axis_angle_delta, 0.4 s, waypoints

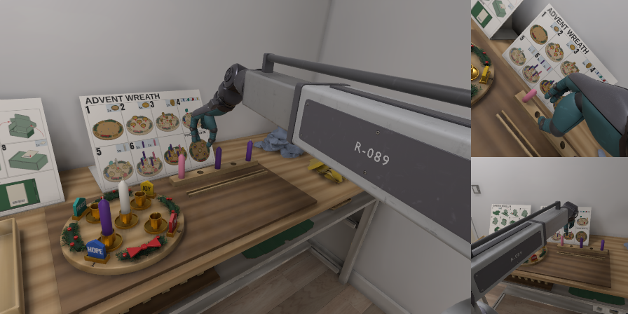R 803 -74 176, 1 0 -100, 94 33 1, 38, tips 14 21 122, 24 74 123, 7 74 123, -8 31 78, -18 32 70. Base. Camera 126 280 493, 73 -53 -43, -54 -84 10

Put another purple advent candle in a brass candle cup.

position: 5.0 -9.3 -2.0; rotation: -0.04 -0.02 -1.00 1.1; gripper: 3.8; thumb: 0.0 0.0 0.0; index: 0.0 0.0 0.0; ring: -0.1 0.0 -0.1; little: 0.0 0.0 0.0
base: 0.0 0.0 0.0
